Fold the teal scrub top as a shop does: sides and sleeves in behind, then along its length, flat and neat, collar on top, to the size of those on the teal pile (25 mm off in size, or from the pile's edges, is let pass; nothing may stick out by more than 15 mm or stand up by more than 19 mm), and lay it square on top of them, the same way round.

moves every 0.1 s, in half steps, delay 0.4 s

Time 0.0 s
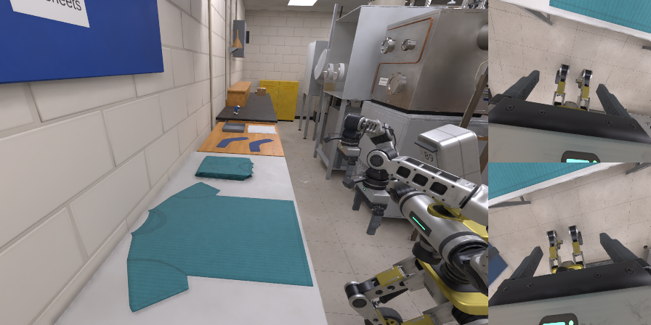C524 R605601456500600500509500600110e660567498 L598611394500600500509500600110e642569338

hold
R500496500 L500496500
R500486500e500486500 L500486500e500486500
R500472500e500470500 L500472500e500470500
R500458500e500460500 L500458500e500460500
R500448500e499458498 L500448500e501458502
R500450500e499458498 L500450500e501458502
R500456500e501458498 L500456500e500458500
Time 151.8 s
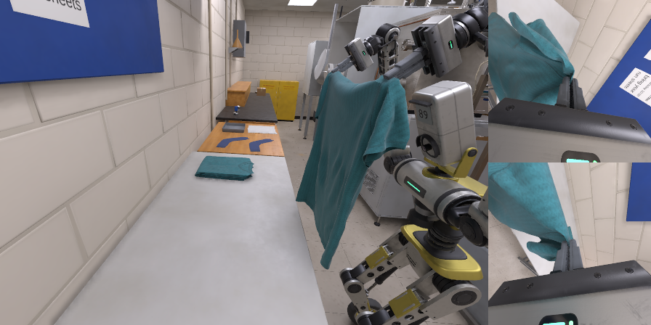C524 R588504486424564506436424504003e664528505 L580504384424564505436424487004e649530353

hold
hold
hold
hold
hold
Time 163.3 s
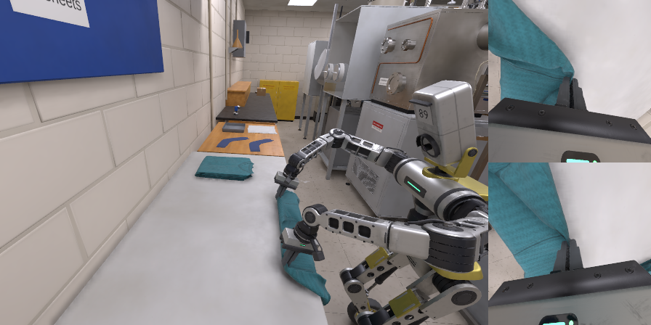C524 R547653490469595502405469507003e622583528 L539653386469595503405469493004e609583338

B547500501
L498502499 B554500501
B560500501
B565500501
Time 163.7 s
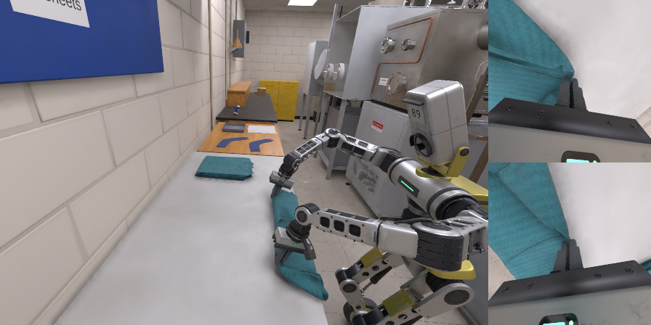C524 R539653490469595502405469507003e616583528 L531652387469595503405469493004e602583339

B567500501
B567500501
B566500501
B563500500
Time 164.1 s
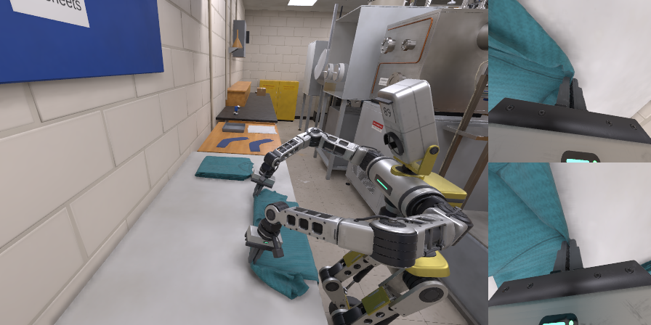C524 R515653491469595502405469507003e593583529 L507653388469595503405469493004e580583340

B558500500
B552500501
B544500501
B535500501
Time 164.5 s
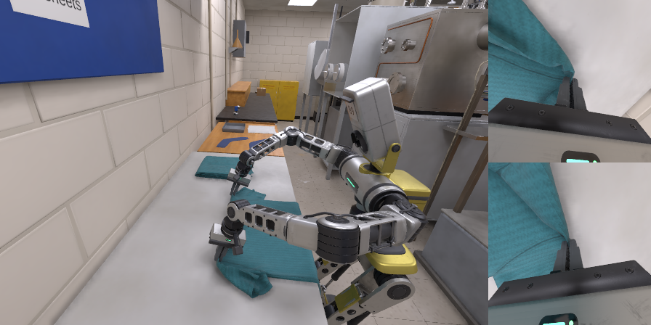C524 R486653493469595502405469507003e564583531 L478653390469595502405469493004e551583342

B524500500
B513500500
hold
hold
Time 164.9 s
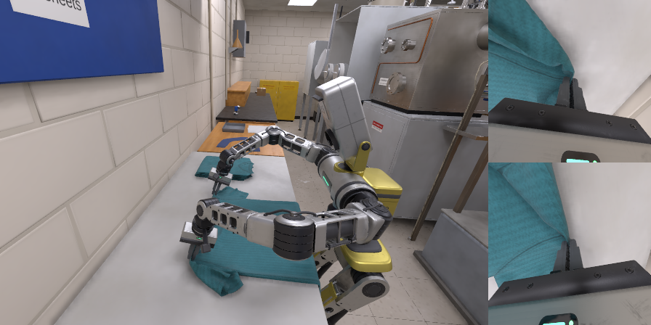C524 R464653494469595502405469507003e541583533 L457653391469595502405469493004e529583343

hold
hold
R500500500
hold
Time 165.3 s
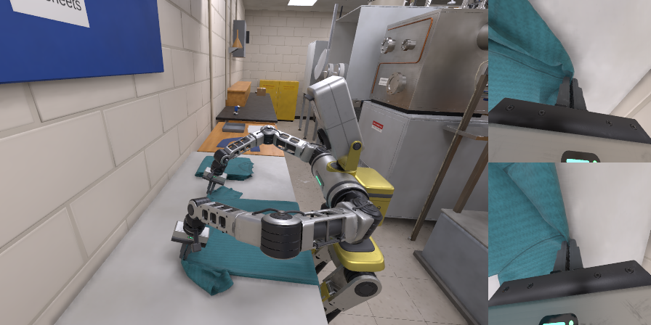C524 R459653494469595502405469507003e534583533 L452653391469595502405469493003e522583344

hold
hold
hold
hold
hold
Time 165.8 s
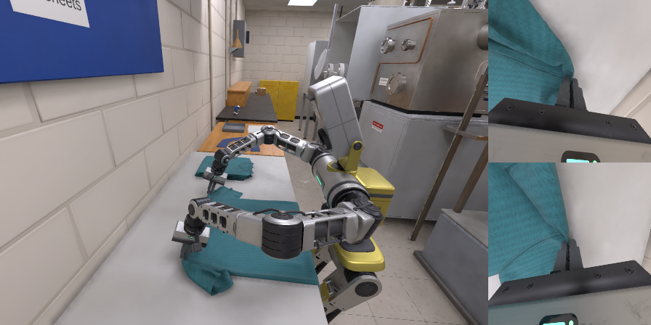C524 R460653494469595502405469507003e534583533 L452653391469595502405469493003e522583344

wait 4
R491500502499500502500 L491500502499500502500
R481502501501500504500 L481502501501500504500
R472504502500500506500 L472504502500500506500
R466504503502500509500 L466504503500500508500
R459504505500500513500 L459504505500500513500
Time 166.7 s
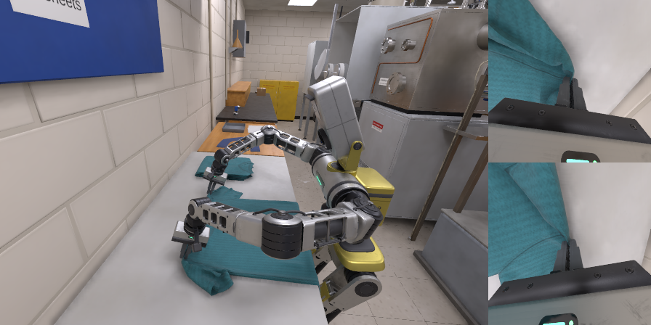C524 R460653494469595502405469507003e534583533 L452653391469595502405469493003e522583344

R453506503500500515500 L453506503502500515500
R446508505502500515500 L447508503502500515500
R444508505501500517500 L444508505501500517500
R446508505501500517500 L446510505501500519500
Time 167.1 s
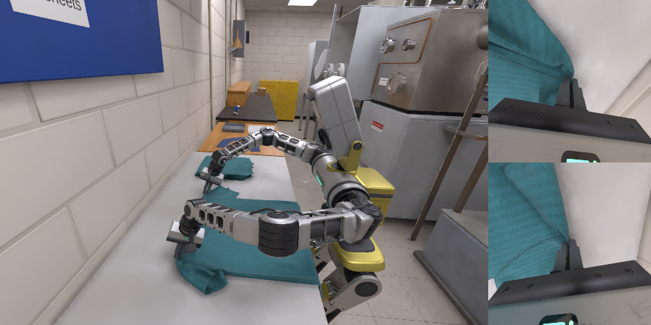C524 R454653495465594503407465506003e533585531 L447653392465594502407465493003e520585346

R449508504501500517500 L449508504501500519500
R456508502501500517500 L456508502500500515500
R464506502502500515500 L464508502500500513500
R472506502500500513500 L472506502500500513500
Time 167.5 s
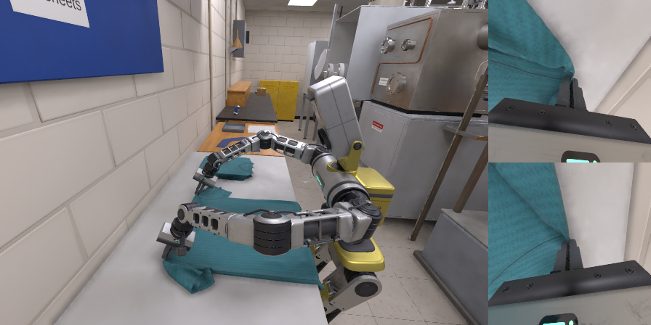C524 R442655496453588503412453506003e530588527 L435655393453588503412454492004e518588350

R477504502500500508500 L477504502501500511500
R487502502501500504500
hold
R500500500 L500498500
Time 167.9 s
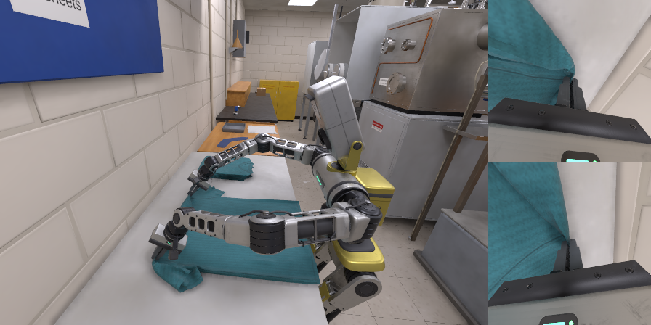C524 R433657497444583504417444506003e527592524 L426657393444583504417445492003e516592355

hold
hold
hold
hold
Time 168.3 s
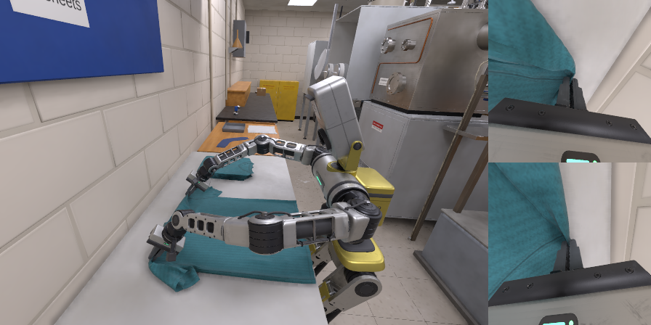C524 R431657497442581504419442505003e526593522 L424658394441581504419442492003e515593356

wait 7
R500500500500500500510 L500500500500500500510
R500500500500500500504 L498500499500500500503
R498498499499500502506
L498498499500500500504
R498496501500500500511 L498496499500500500513
R496496501 L496496499
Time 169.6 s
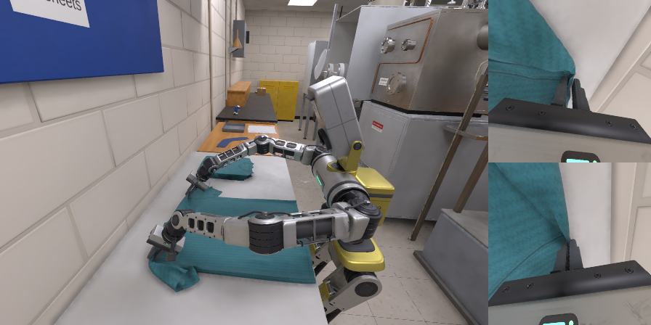C524 R431657497442581504419442505003e526593522 L423657393441581504419442492013e515593356

R492496500500500500511 L492496500500500500511
R490498499 L488496499
R483496501499500502512 L484496499499500502512
R474494503501500504500 L475494499498504506500
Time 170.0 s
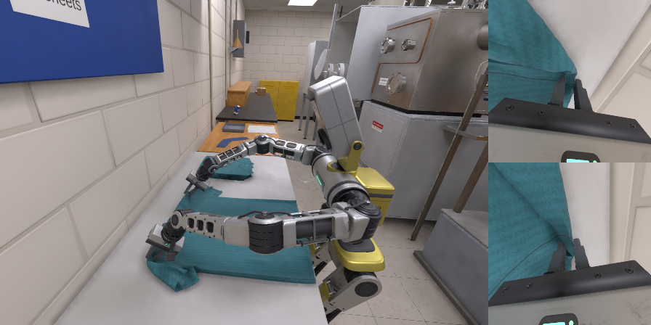C524 R430657497441581504419441506017e526593522 L423657393442581504419442492017e515593356

R468494503500500506500 L468496501496506507500
R466496503502500509500 L464498502495506509500
R463498504501500511500 L463498504495506511500
R463498504500500513500 L462498503496506513500
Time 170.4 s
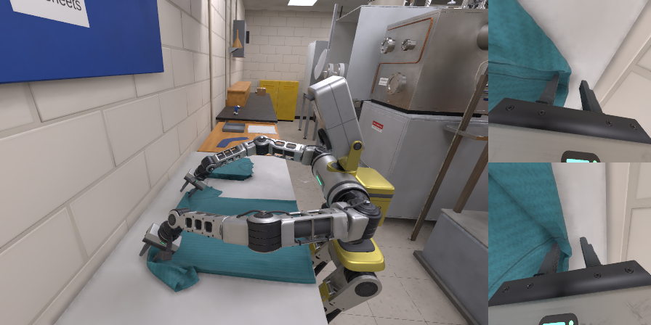C524 R427656497441580504420441506040e525594520 L420656393441580504420441492040e515594358

R465500504500500513500 L463498504496506513500
R467498505500500513500 L466498503496504513500
R472500502500500513500 L470498504497504512500
R476498503501502511500 L474498503497504510500
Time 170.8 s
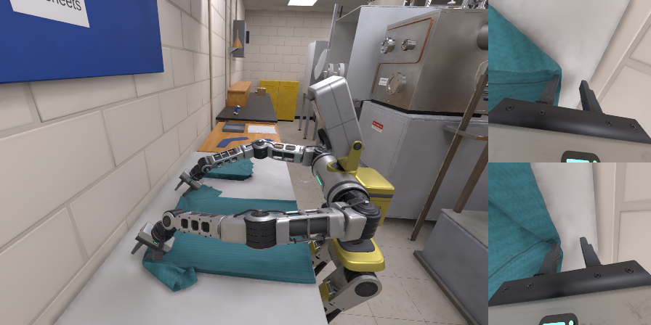C524 R420655498436576504424435505040e523597515 L412655394435576504424435498040e513597364

R480498503502500509500 L477498502499502510500
R482498503502500509500 L481498501499502510500
R485498502500500508500 L485500500498500508500
R487498500500500508500 L485498500498500506500
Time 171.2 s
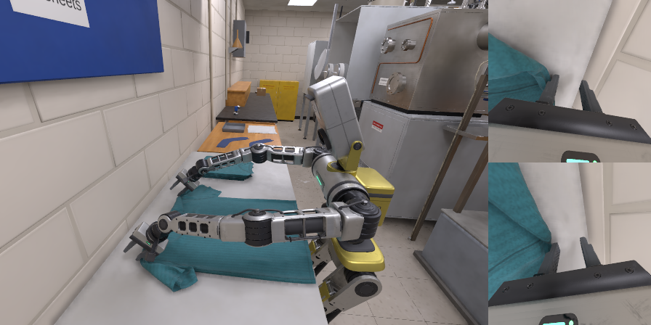C524 R413655499429570505430429505040e522601510 L405655394429570505430429503040e512602370

R491500502 L487498500500500506500
R496500501501500502500 L494500500
hold
hold
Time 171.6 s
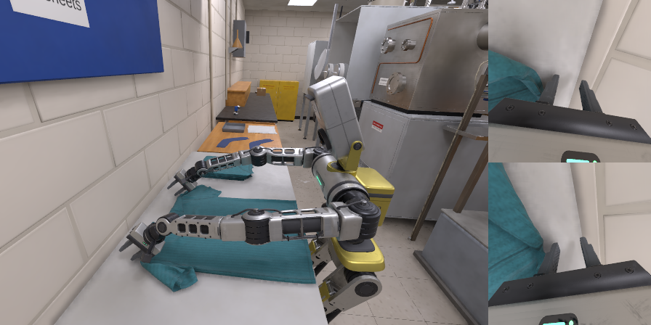C524 R410655499425566505434425505040e521603506 L402655394425566505434425504040e512605376

L500500500
hold
hold
L502500501
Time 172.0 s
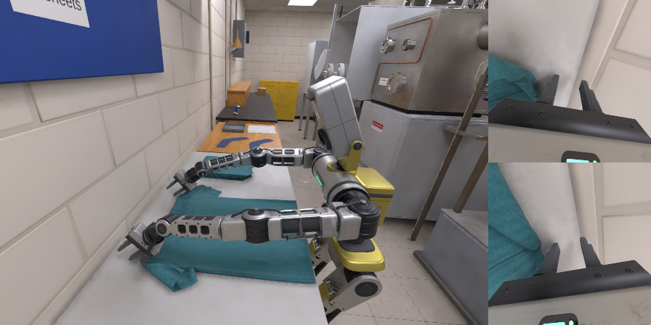C524 R409654499424564505436423504040e521604505 L400654394423564505436423504040e512606378

hold
hold
hold
R504496499501498498500 L502496499
R507492498503496497500 L507492498499500498500
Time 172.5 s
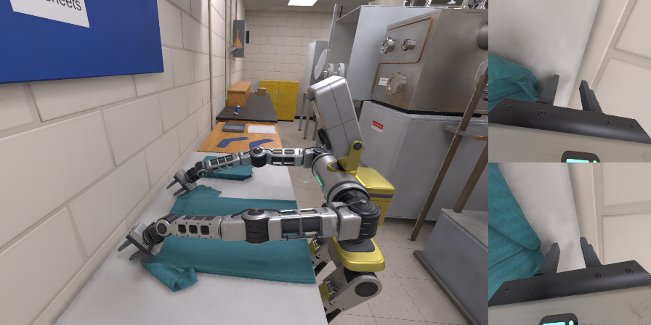C524 R409654499424564506436423504040e521604505 L401655395424564505436423504040e512606378

R507490496505496497500 L509490498
R507492496505496497500 L509490498501500496500
R507490498505496497500 L509490498501500496500
R509490496505496497503 L509490498
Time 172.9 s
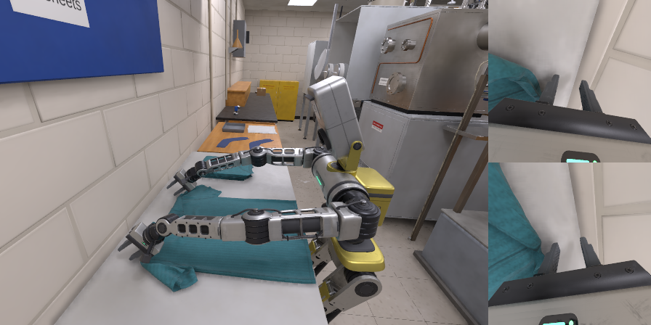C524 R409654499424565505435424503040e521604506 L401654394424564505436423504040e512605376

R510490495505494497500 L509490496499502498500
R509490496506494495500 L509490496
R509490496507494496500 L509490496501500496500
R510492493507494496500 L509490498501500496500
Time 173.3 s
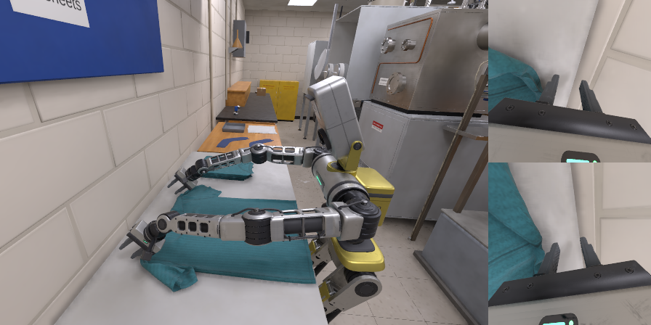C524 R411652499425566505434425498040e521601509 L403652394425566505434425504040e512602372

R510492495507492496500 L509490496499500496500
R510494495507492496500 L511492497
R512498493507492496500 L513492498499500496500
R513500491509490496503 L514494496
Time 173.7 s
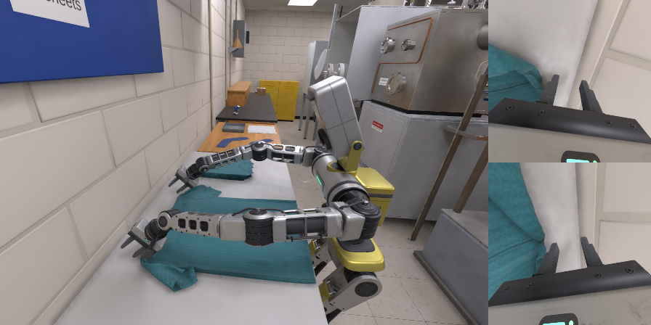C524 R413650497427568505432427492043e522598511 L405650393427568505432426504040e512599368

R515500492511490497500 L512494495501500496500
R516500488511488497500e504480507 L511494497501500496500
R517500486511488497500e502484507 L514494496499500496500
R518500487514486496503e502486507 L516494496499500496500
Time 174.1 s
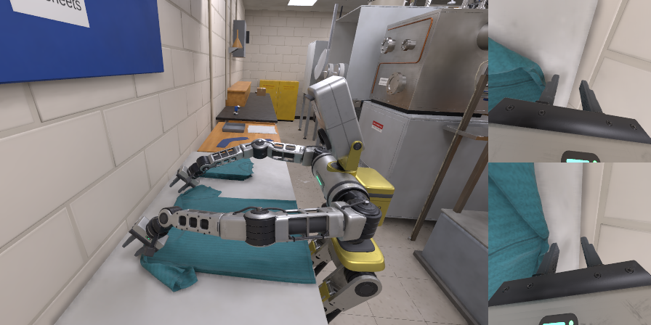C524 R416649496429570505430430484043e523596513 L407648393428570505430428505040e513596365

R521502485516484496500 L516494496499500496500
R520502481516482496500 L516496494499500496500
R521502479516482494500 L516496494499500496500
R523502478518480495503 L516496494499500496500
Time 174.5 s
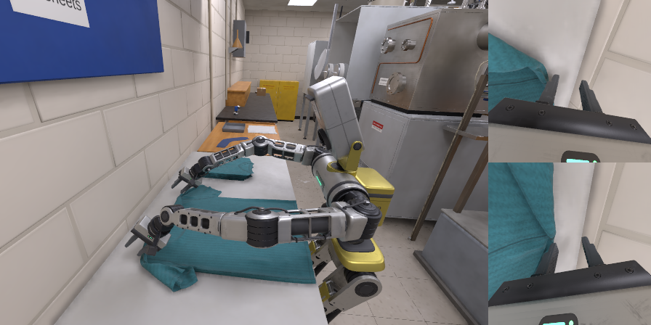C524 R419649493430571505431434471049e523593515 L410646392430572505429430505040e514594362

R526504476520480495500 L516496494500500494500
R526504476520478495500 L516494494
R526504474521476494500 L518494495501500496500e506482485
R526504474521476494504 L519496493500500494500
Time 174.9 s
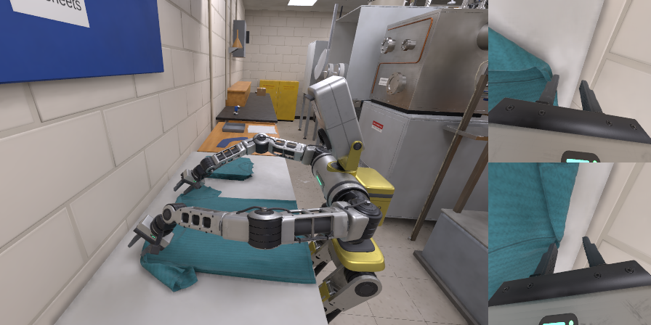C524 R423649489432573505434441454052e524590516 L414645391433574504426432505040e515592359

R527504472522476496500 L518496495500500494500
R524504474522476496500 L521498494500500494500
R524504476520476495500 L521496492500500494500
R523504478520476495500 L521494492500500494500
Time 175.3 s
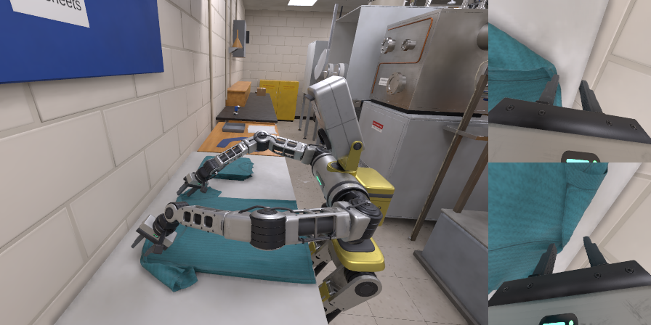C524 R428650485433574504440450438052e525587517 L417645390435576505424435505040e516589355

R521506479520476495500 L521496492500500494500
R519506478520476495503 L521496492498500491500
R518510480520474495500 L522494490498500491500
R520512483522474496500 L522494490500500492500
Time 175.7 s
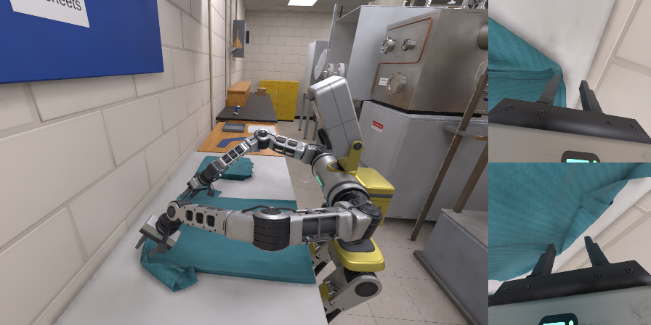C524 R435651479435576504453465419056e525584516 L422643388439579504421439505040e517587352

R517514484522474496500 L522494488500500492500
R518516482522472496500 L522496488498500491500
R515518484518474495500 L520494487498500491500
R512518487516480496500e497510497 L522496488500500492500
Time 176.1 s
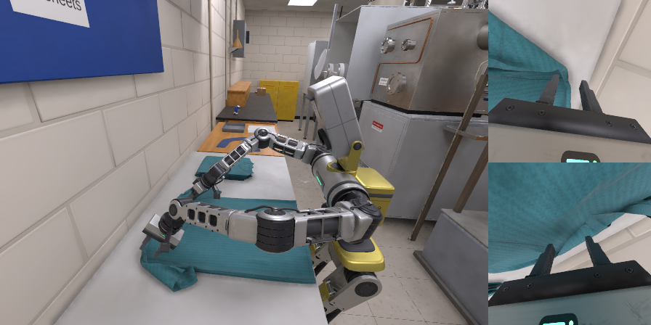C524 R439653474437577504469479407059e525582515 L426642386443582504418443506040e519585349

R509516492511486497500e497518503 L523498486501500490500
R506514495509490498500e498520506 L523500484499500489500
R492510500504496501500e497514497 L525500484499500489500
R479506502501498504500 L528500481500500487500
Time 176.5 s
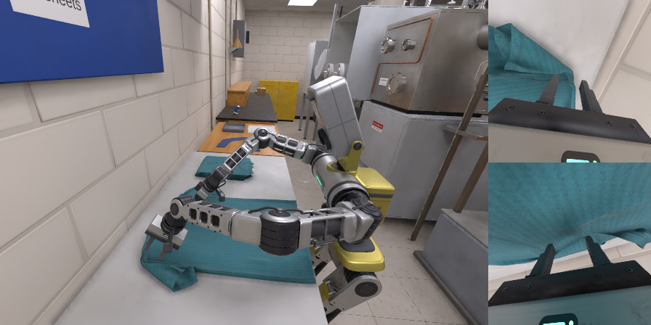C524 R442656471438578504487495401059e524582513 L431641383449586503415448506040e521583346

R466502503500500506500 L528500481500500487500
R462504503500500506500 L525502484500500487500
R460502503500500506500 L521502485499500489500
R462500503500500508500 L516502488499500489500
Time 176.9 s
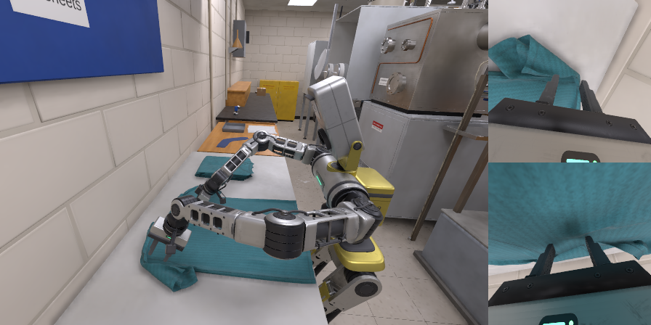C524 R442658470438578504493500400059e524585513 L436641380455589503411455506040e523582343

R464500502500500508500 L514502489498500491500
R466500503500500506500 L510504493500500494500
R466500503500500506500 L510506493500500494500
R466500503502500509500 L510506495500500494500
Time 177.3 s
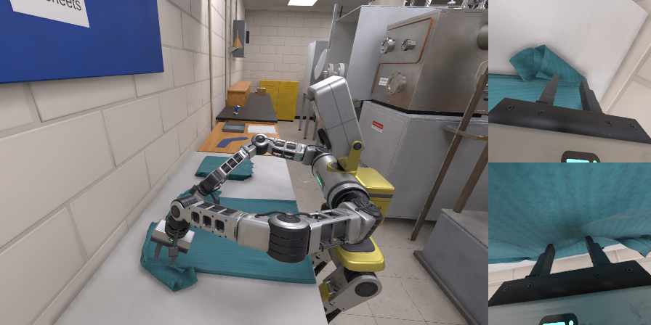C524 R433659471434575505493500400059e522589510 L442641376463593503407463506040e524582340

R470500502500500508500 L508504494499500496500
R472498502500500506500 L506504495499500496500
R474498503500500506500 L506502495
R475500501500500506500 L505502497499500498500
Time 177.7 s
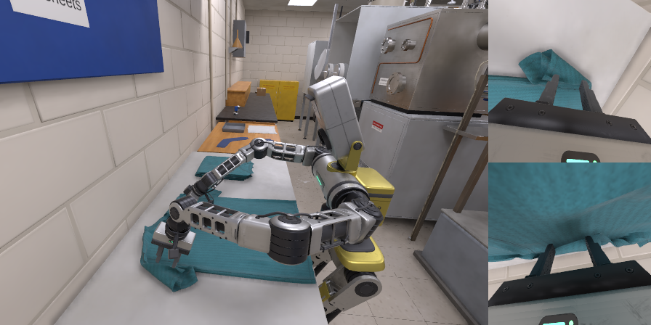C524 R426659471431572505493500400059e521593506 L444642375468595502405468506040e525582340

R477500502500500506500 L503502497499500498500
R479500500501500504500 L502502499501500498500
R480500503501500504500 L503504497501500498500
R483500501501500504500 L503502497501500498500
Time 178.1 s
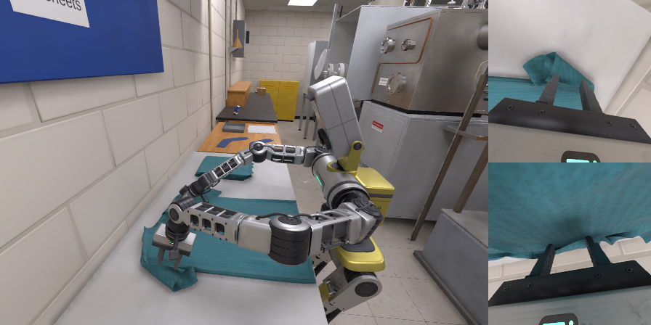C524 R420659472427568505493500400059e520596502 L445643374471596502405470507040e525582339

R483502501501500504500 L502502499
R483500501501500504500 L502502499501500498500
R485500502501500504500
R487500500499500504500 L501502498499500498500
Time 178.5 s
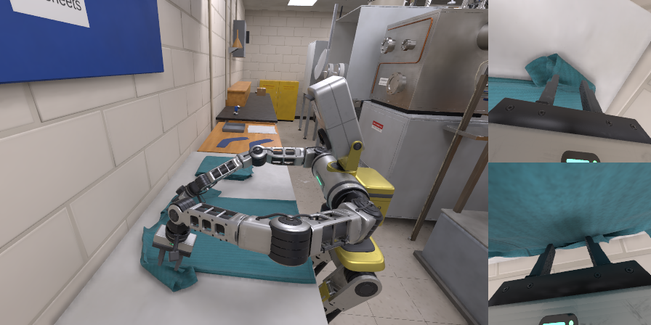C524 R416659472425566505493500400059e519600498 L446643373472596502404472507040e525582339

R487500500499500504500
R487500502 L501502498
R487502500501500504500
R488500499
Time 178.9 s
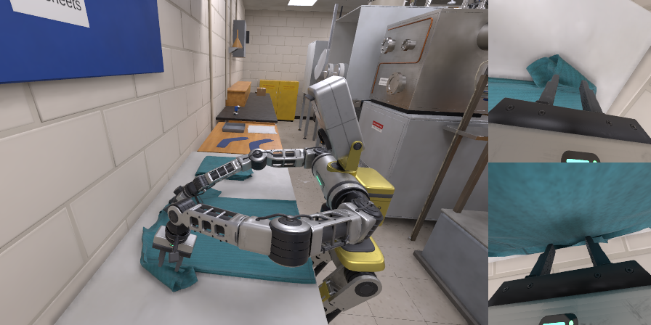C524 R412659472423564505493500400059e519603495 L446644373473596502404473506040e525582339

R487500500
R489500501501500502500 L500502500
hold
hold
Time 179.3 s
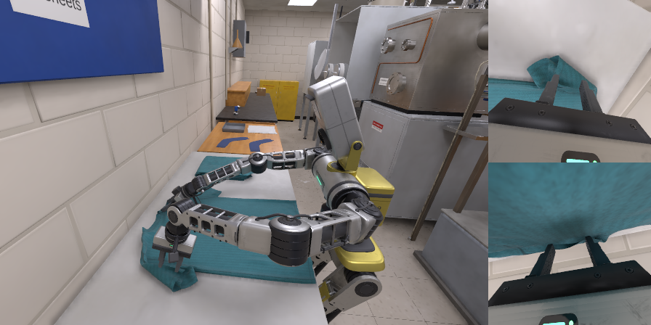C524 R410659473421561505493500400059e519606491 L447644372474597502404474507040e525583339

hold
R502478499499500496500 L498500508497508495503
R506458495498500491500 L494500515492516491505
R509456498498500491500 L492500519490520491500
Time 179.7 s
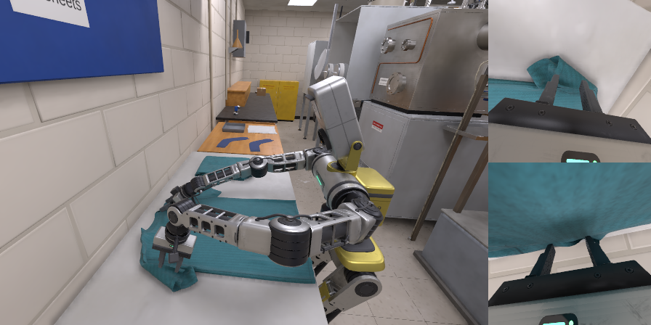C524 R408659473421561506493500400059e520609486 L447644372474596502404474507040e525583339

R511472497500498492500 L493502517492518491500
R512478501504496493500 L493504517492518493500
R516482501507492492500 L494504519490518493504
R519486506510490493500 L495504517490518493500
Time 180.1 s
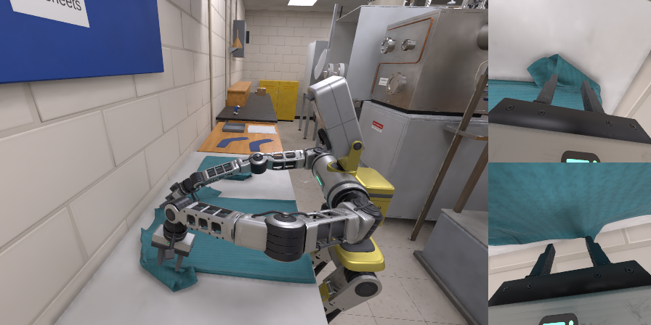C524 R409653472423563505493500400059e519605488 L446644374478597500404478515045e523583342

R521488506512486493500 L495504517490518493500
R522488509517482492500 L495506517489516495500
R524490509519480491500 L497508518489516495504
R526490510519480491500 L497508518491514495500
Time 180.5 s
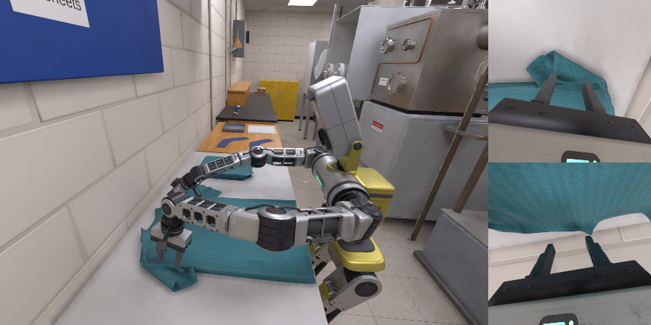C524 R412649472426568504497504400059e519599493 L444645378483598496405485529049e519584349

R526492510521478492500 L497508518491514495503
R526492512521480492500 L499508518488512497500
R526494512522482490500 L499510518488510497500
R524492511520482489500 L499512516490508499500
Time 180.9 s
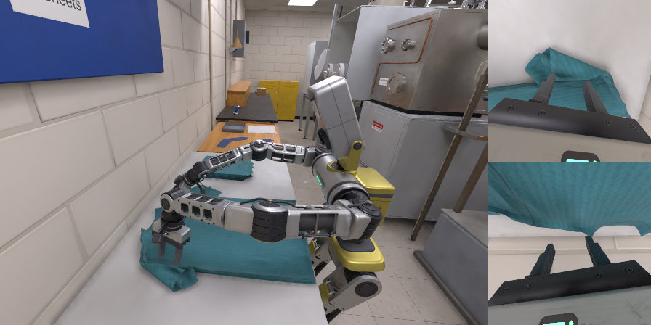C524 R417647474430571504511516402059e520594500 L443646382487599490409492541053e516585356

R524492511520484487500 L501514517490508499506
R524492511522484488500 L503516520491504502500
R524492511524484488500e504478501 L504520522491502504504
R525492514523486486500e504476499 L507528519490500505500
